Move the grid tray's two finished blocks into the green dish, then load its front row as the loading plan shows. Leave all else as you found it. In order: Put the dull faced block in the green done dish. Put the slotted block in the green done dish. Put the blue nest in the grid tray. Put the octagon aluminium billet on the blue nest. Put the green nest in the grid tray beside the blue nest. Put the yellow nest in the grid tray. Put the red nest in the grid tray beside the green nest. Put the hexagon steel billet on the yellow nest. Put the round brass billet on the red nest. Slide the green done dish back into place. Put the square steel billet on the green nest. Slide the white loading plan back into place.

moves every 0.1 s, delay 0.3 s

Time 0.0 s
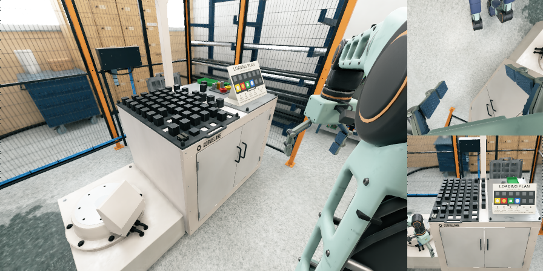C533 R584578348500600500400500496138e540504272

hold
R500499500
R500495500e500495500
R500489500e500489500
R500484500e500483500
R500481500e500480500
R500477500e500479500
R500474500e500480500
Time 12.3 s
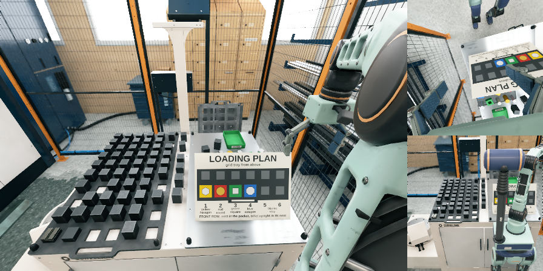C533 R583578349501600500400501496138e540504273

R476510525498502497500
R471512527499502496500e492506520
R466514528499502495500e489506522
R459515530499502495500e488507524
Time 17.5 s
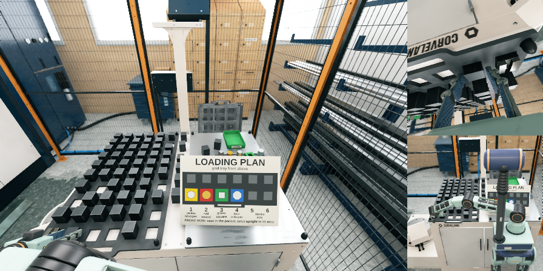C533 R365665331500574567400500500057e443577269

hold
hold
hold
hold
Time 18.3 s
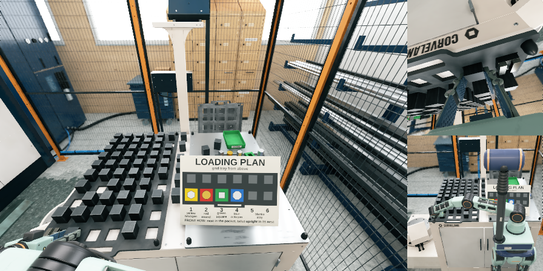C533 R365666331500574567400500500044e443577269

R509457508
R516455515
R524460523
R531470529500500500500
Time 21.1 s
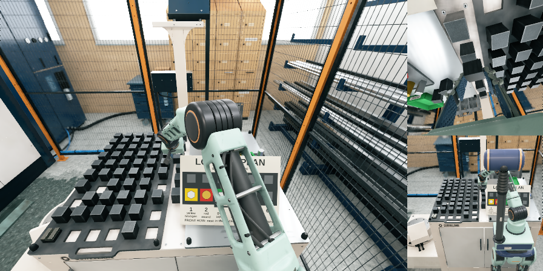C533 R466641422498585552400500496044e503536319

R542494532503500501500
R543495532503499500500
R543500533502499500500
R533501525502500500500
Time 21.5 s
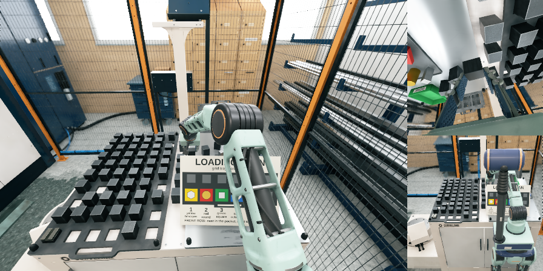C533 R485639437497584554400499495041e517541327

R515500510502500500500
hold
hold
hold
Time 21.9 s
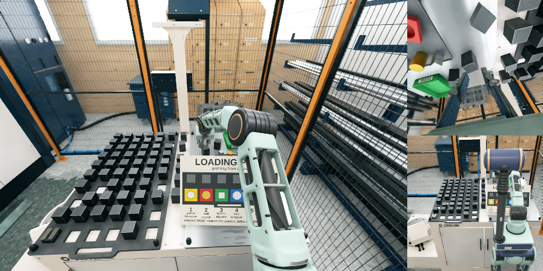C533 R501638449496583556400500494035e528547332

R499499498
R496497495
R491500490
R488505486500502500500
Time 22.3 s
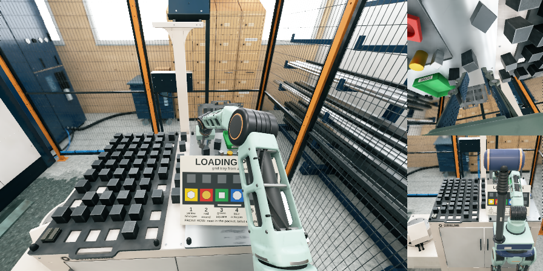C533 R501638449496582557400500494035e528547332

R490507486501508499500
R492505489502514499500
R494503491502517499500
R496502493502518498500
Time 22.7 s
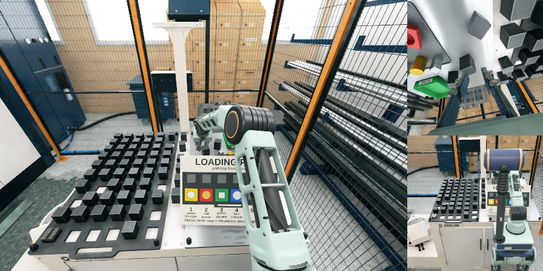C533 R497639444498582557400500496035e525544330

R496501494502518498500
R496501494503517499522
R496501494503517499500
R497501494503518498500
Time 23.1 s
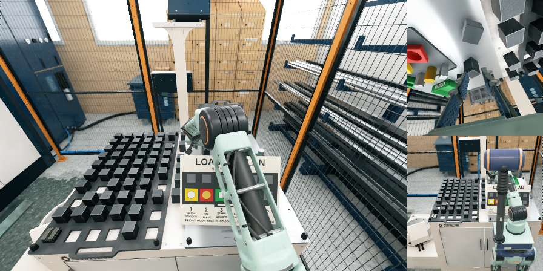C533 R495640441514580558402501522035e510542327

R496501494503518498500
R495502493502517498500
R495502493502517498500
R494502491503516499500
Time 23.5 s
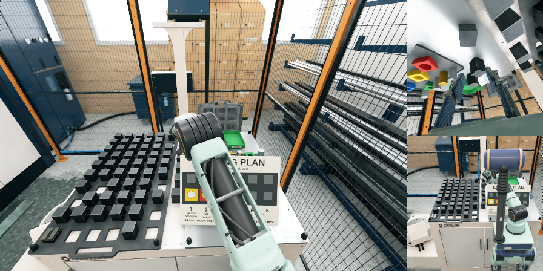C533 R493641438530577556412501547057e497546324

R491503487502511499500
R489504484501505499500
R491506487500502499500
R494507492
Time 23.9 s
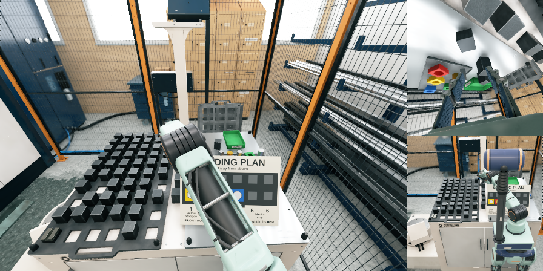C533 R490642434544575550425500567057e488554324

R498505497
hold
hold
R500506501
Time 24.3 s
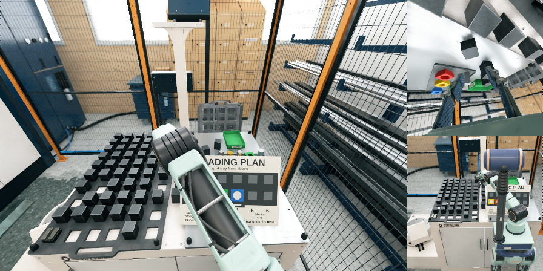C533 R487644429546574548428500569057e484555322

R501513502500500501500
R501522502
R501529501
R500531500
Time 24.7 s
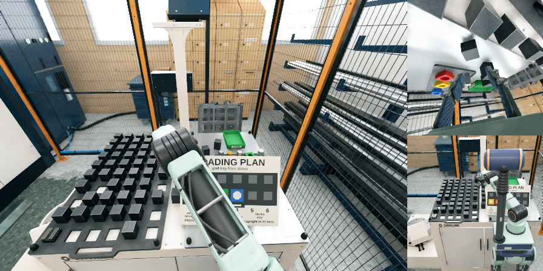C533 R487646430546574548428500569057e484556322

R500527500
R500520500e500511504
R500513499
R500506500
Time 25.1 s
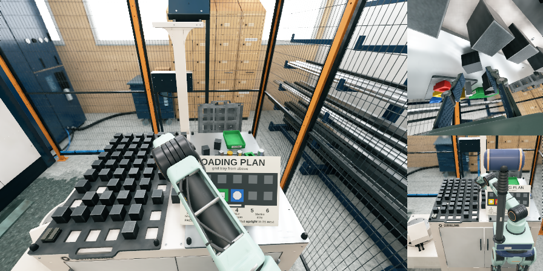C533 R487658430546575548428500569057e482563324

R499502500500499500500
hold
R500500500500500500478
hold
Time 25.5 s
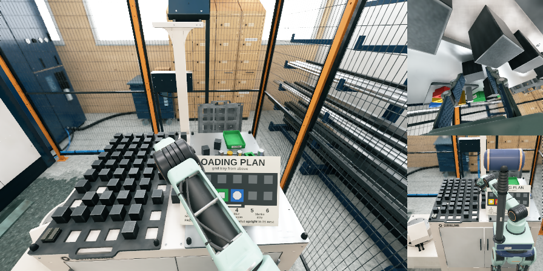C533 R487663430546574549427500569057e482566326

hold
hold
hold
hold
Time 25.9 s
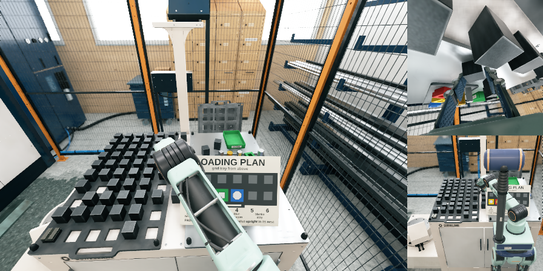C533 R487663430546574549427500569045e482566326

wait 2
R500494500
R500487500
R502476502
R505470503
R510468508501498500500
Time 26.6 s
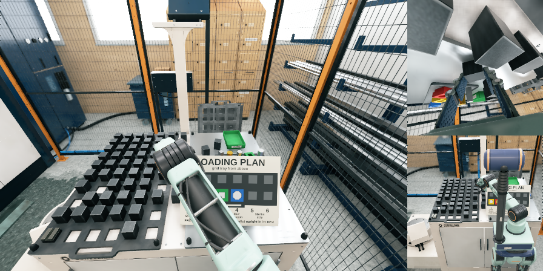C533 R487663430546575548427500569044e482566325

R516471514500495500500
R524474521500491500500
R529478525500487501500
R531482525499484501500
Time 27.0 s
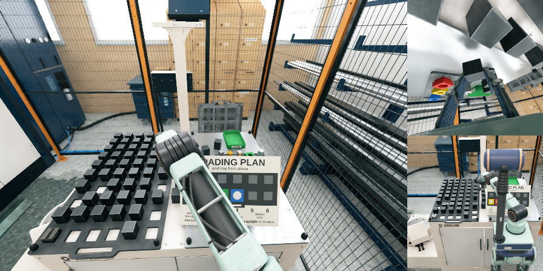C533 R489652432545575549426499568044e485559324

R529486524498482501500
R528489525498482501500
R528491525498482501500
R527491525499482501500
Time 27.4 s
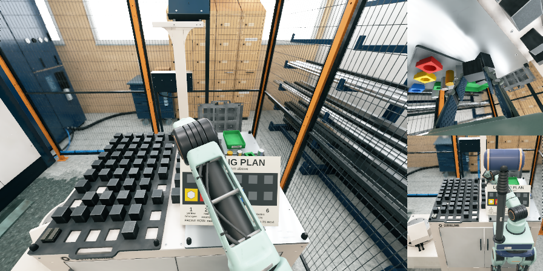C533 R501643442534576556415500553044e497551327

R528491525500481500500
R529493527501481500500
R531494530503482500500
R531498534504484501500
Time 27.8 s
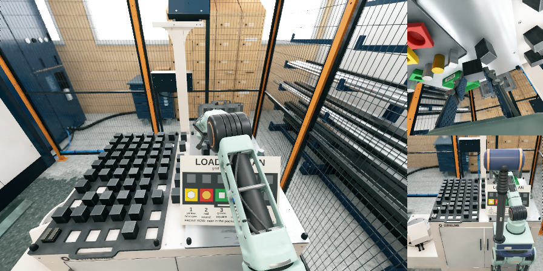C533 R514640453517578560404500527044e517549332

R531501535505487501500
R528505531504493500500
R520507524
R509508514502500500500
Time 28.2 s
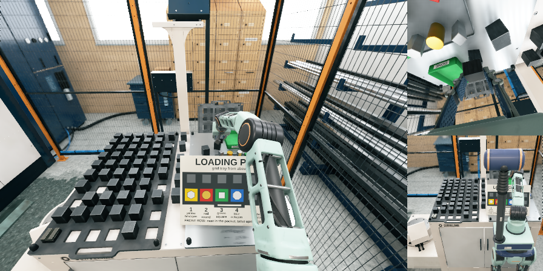C533 R527638466500577564400500501044e538559338

R502507505
R499503501
hold
hold
